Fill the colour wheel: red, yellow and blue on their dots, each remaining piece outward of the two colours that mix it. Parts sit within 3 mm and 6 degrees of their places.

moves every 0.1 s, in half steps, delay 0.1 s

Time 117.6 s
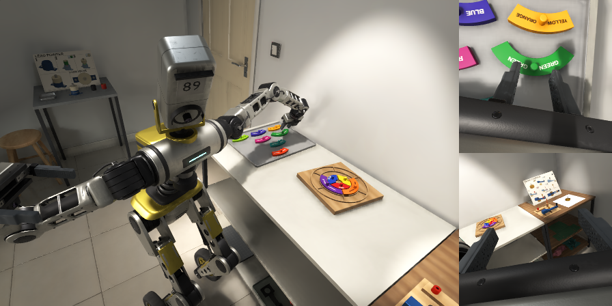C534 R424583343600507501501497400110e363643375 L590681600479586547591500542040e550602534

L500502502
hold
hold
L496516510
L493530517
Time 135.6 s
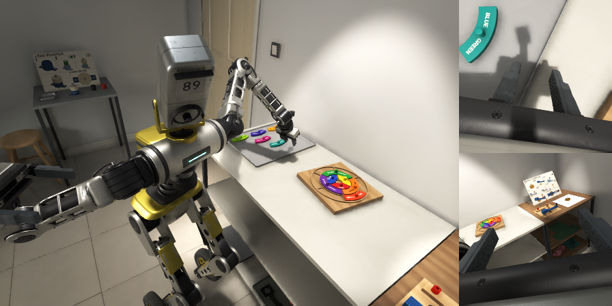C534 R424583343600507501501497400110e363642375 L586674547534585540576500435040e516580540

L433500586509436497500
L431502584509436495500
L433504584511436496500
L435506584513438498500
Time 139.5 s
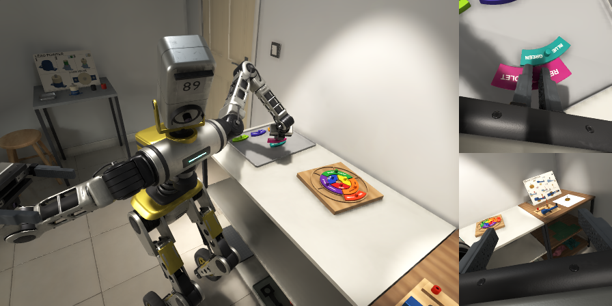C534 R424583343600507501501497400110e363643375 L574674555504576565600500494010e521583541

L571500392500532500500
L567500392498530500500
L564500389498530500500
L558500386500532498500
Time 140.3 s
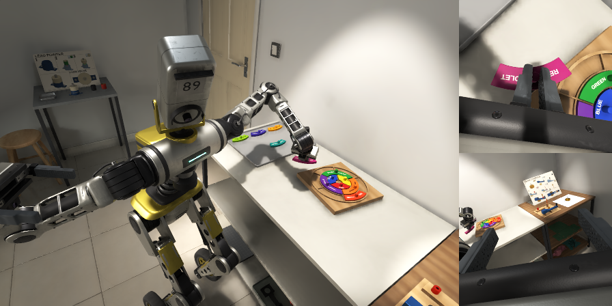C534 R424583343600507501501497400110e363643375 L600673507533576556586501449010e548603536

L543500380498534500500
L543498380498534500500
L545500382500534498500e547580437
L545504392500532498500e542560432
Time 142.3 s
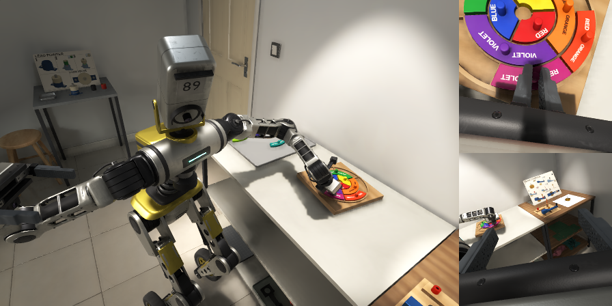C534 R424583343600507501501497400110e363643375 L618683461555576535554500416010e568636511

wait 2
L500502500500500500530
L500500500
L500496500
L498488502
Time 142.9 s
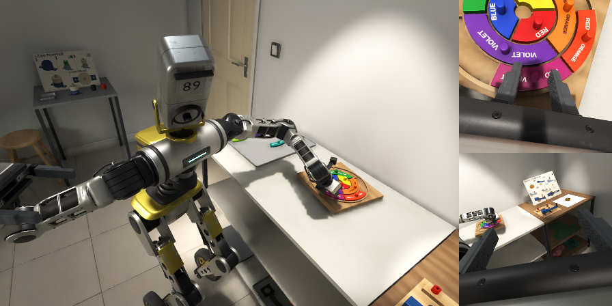C534 R424583343600507501501497400110e363643375 L618684461555576535554499416040e568637511

L495474507500496500500
L487460518500488500500
L466456547500468502500
L444464576498448502500
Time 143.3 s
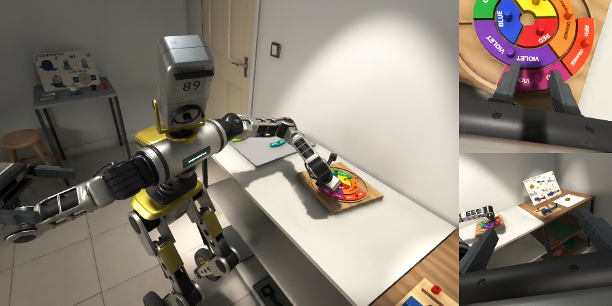C534 R424583343600507501501497400110e363643375 L616678463553576537558499418040e568635512

L433480592498438502500
L431492596500436502500e480450545
L429500597500434502500e478436547
L427500597500432502500
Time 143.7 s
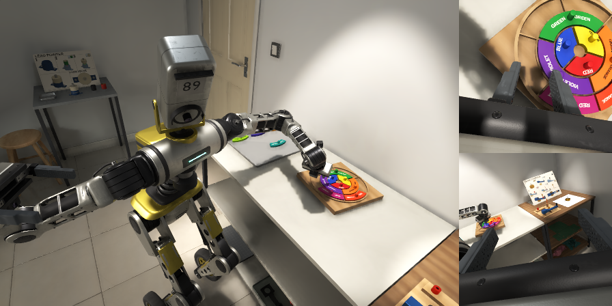C534 R424583343600507501501497400110e363642375 L603673481534577554585499448040e564627520

L426502599500434502500
L426504599500434502500
L425504597498434502500
L425502595498434502500e435444550
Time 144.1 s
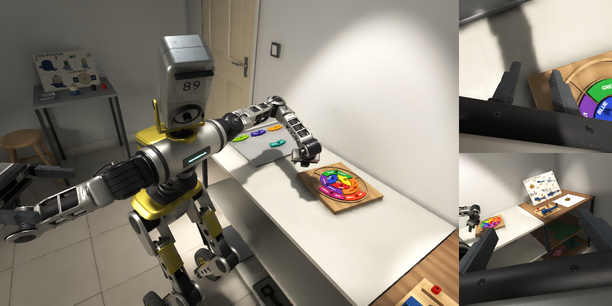C534 R424583343600507501501497400110e363643375 L588674502504578563600499494040e556615531

L425502597498434502500e427446546
L423502594498434500500e422448541
L421502592498436500500
L423502592498436500500
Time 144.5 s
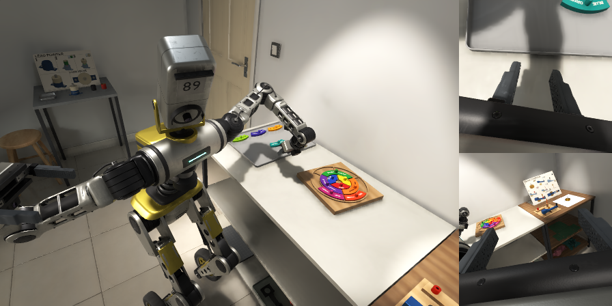C534 R424582343600507501501497400110e363642375 L571674522474579556591500542040e540603541

L423500592498436500500
L424500590498436500500e424468515
L426502591500436500500e429478512
L428502591500436500500e436486509
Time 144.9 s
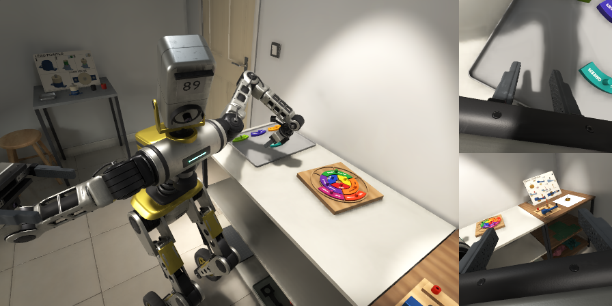C534 R424583343600507501501497400110e363642375 L554675542452580537561500579040e523594545

L428502589500436498500e442492506
L428502589500436498500
L430504589500436498500e480488499
L430508589500438500500e510480491
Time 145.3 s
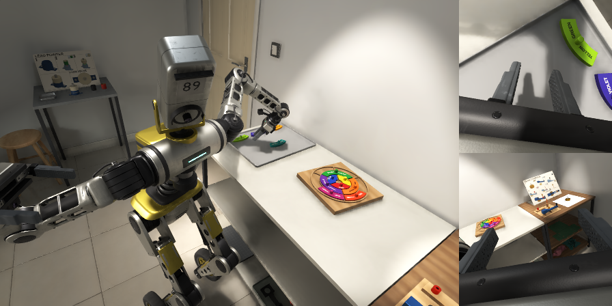C534 R424583343600507501501497400110e363643375 L538675561441580510516500599040e511592547

L437512583500444498500e527492495
L447518572500452498500e524518504
L465526551502466498500
L481532527502482498500
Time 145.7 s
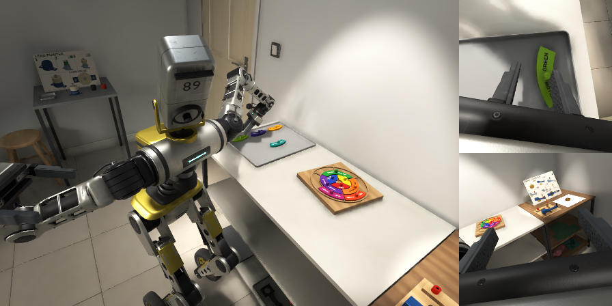C534 R424583343600507501501497400110e363642375 L525678579443581484474501597040e514592546

L494520509
L500506502
hold
hold
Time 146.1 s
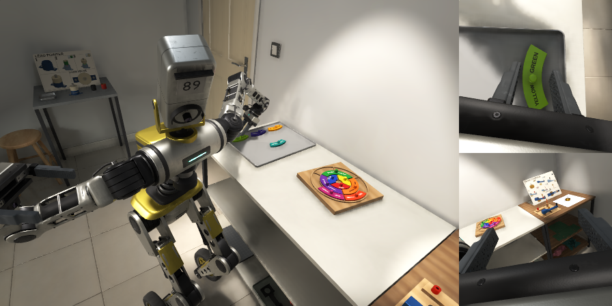C534 R424583343600507501501497400110e363642375 L522682583445581480466500594040e515596548

L500516500500500502500
L502530502
L502534502
L500528500
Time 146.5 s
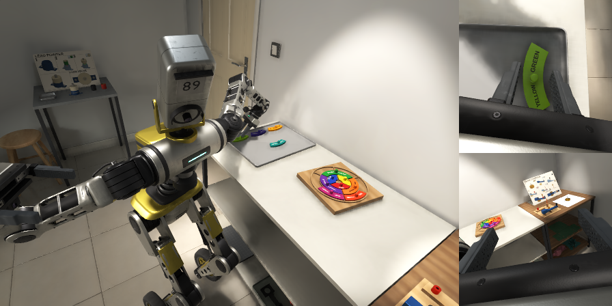C534 R424583343600507501501497400110e363642375 L522685583445581480466500594040e516599548

L500516500
hold
hold
L500500500500500500487
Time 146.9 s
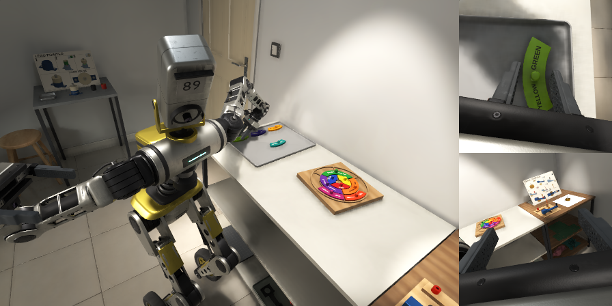C534 R424583343600507501501497400110e363642375 L522689583445581480466500594040e517601549

hold
hold
hold
L500500500500500500472
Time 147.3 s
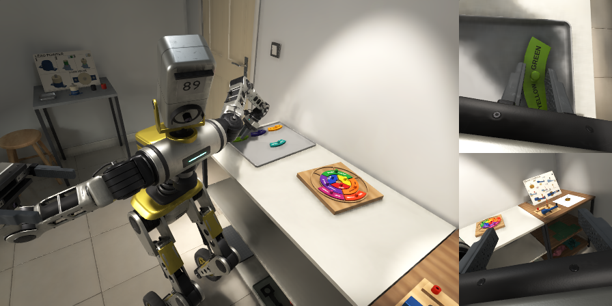C534 R424583343600507501501497400110e363642375 L522689583445581480466500594027e517601549

hold
hold
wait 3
L502478498500502500500
L507452495500508500500
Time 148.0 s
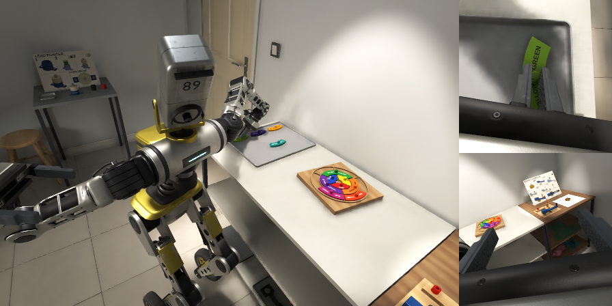C534 R424583343600507501501497400110e363642375 L522689583445581480466500594011e517601549

L523436484500526500500
L544438471500544500500e498436477
L557456463500558500500e506448479
L561476462500562500500e514462480
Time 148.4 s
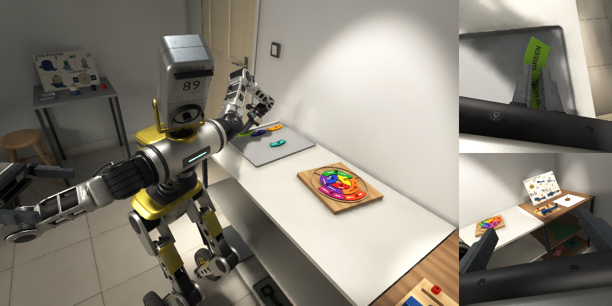C534 R424583343600507501501497400110e363643375 L528677580442581491484500599011e517590545

L563492462498564500500e519474483
L565498462498564500500e521480485
L566500461500564500500e520486487
L566500461500564500500e518488489
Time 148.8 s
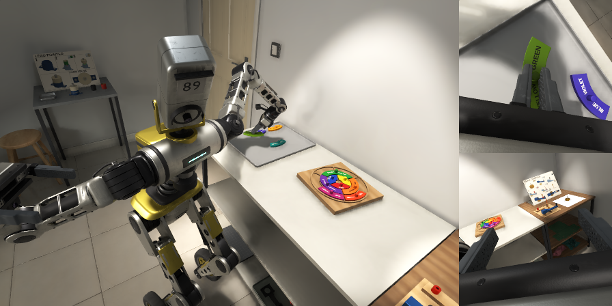C534 R424583343600507501501497400110e363642375 L541674571444581518531500595011e520583541

L566500461500564500500e516492491
L566498461500564500500e515494493
L566500459500564500500e515498494
L568500461500564498500
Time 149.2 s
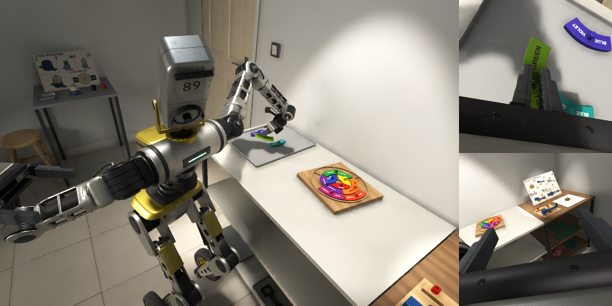C534 R424583343600507501501497400110e363643375 L556674563459581542572500569011e524581539

L568500461500564500500
L568498459500564500500
L568500459500564500500
L570500459498564500500
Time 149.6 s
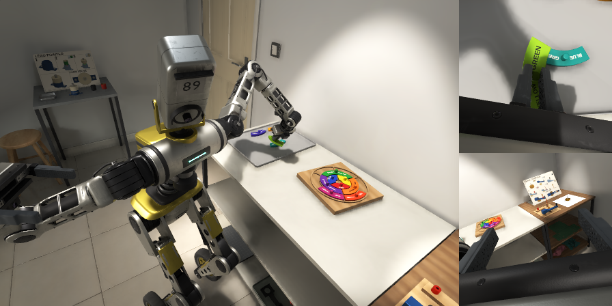C534 R424583343600507501501497400110e363643375 L570674554484581557596500528011e528581538

L570498459498564500500
L570498459500564498500
L568500459500564498500
L568500457500564500500
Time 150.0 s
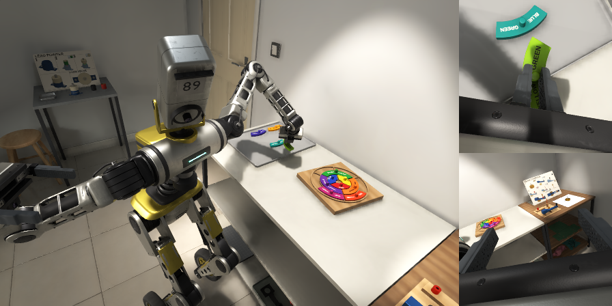C534 R424583343600507501501497400110e363643375 L585673545512581558598500480011e530582537

L566498457500564500500
L564498456500564500500
L565498454500564500500
L565498454498564500500
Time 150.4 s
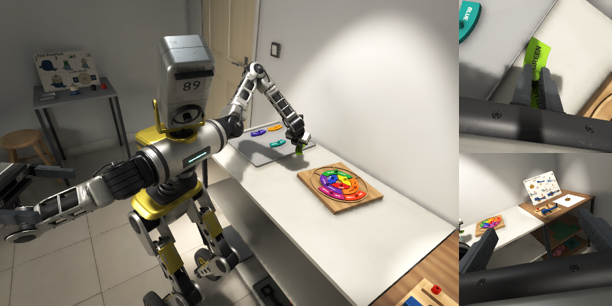C534 R424583343600507501501497400110e363643375 L600673536537581546578500437011e531582537

L563500454498564500500
L561500454500564498500
L563498454500564498500
L560498456500562500500
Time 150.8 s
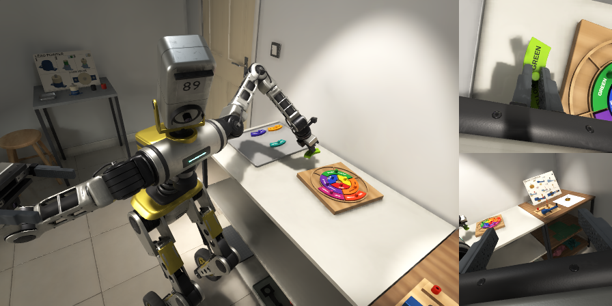C534 R424583343600507501501497400110e363643375 L613673526554581523540500408011e533584537

L551498462500554500500
L542498471500544500500
L535498474500538500500e528494480
L537498474500538500500e521516495
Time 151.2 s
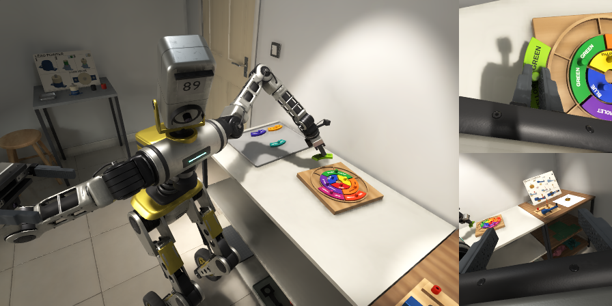C534 R424583343600507501501497400110e363643375 L625673518558581501501500400011e539583534

L541498475500540498500
L542500471500542500500
L544500467500546500500
L551500460500556500500
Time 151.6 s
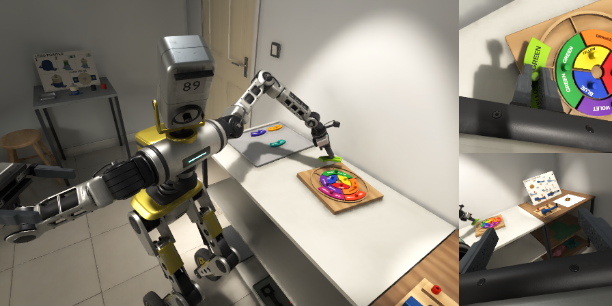C534 R424583343600507501501497400110e363643375 L633673512556581484473500404011e542593537

L556502457502560498500
L554504457502558498500
L545508465500548498500
L532512477500536498500
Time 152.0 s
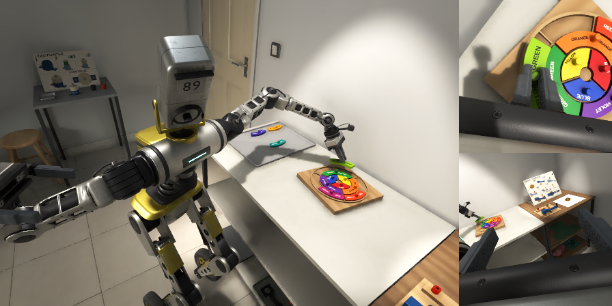C534 R424583343600507501501497400110e363643375 L645673503545581463436500423011e551611535

L518514487500522498500
L509508495
hold
hold
